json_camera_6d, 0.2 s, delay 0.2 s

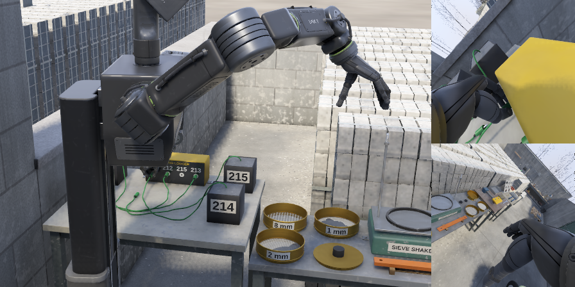R 336 -93 1307, -1 95 32, 100 2 -3, 81, tips 13 -10 103, 18 89 104, 3 90 105, -11 90 102, -24 88 86. L -249 118 2184, -1 95 32, 98 8 -20, 8, tips 13 -28 105, 20 -48 105, 5 -48 106, -8 -36 47, -19 -35 42. Base. Camera 867, 1 -95 -32
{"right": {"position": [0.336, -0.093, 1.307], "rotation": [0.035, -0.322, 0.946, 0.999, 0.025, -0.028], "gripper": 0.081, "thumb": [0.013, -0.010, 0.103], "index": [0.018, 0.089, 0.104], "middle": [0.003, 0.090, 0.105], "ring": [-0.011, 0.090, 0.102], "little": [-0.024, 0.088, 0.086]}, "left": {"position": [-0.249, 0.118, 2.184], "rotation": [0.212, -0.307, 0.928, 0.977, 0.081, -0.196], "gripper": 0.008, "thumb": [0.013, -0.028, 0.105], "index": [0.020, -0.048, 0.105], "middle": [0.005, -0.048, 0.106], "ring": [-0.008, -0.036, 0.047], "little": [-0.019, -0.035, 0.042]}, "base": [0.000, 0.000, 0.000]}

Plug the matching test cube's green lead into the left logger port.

{"right": {"position": [0.336, -0.093, 1.306], "rotation": [0.035, -0.323, 0.946, 0.999, 0.025, -0.028], "gripper": 0.081, "thumb": [0.013, -0.010, 0.103], "index": [0.018, 0.089, 0.104], "middle": [0.003, 0.090, 0.105], "ring": [-0.011, 0.090, 0.102], "little": [-0.024, 0.088, 0.086]}, "left": {"position": [-0.246, 0.113, 2.196], "rotation": [0.203, -0.315, 0.927, 0.979, 0.076, -0.189], "gripper": 0.000, "thumb": [0.019, -0.060, 0.087], "index": [0.016, -0.032, 0.098], "middle": [0.004, -0.032, 0.096], "ring": [-0.008, -0.036, 0.047], "little": [-0.018, -0.035, 0.042]}, "base": [0.000, 0.000, 0.000]}
